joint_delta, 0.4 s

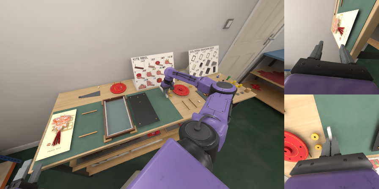R joints 68 92 100 83 -60 -93 43, 410 -615 38, 0 0 -100, 40 92 0, 7. L joints 91 83 47 123 -82 42 42, 514 263 75, 91 -40 -12, -11 5 -99, 54. Torso joints 707. Base. Head -43 45. Camera 110 -56 623, 52 -48 -71, -68 -73 0

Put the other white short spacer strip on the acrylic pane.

R556439530559518386499493 L500499500499500500501500 B500500500 E500500
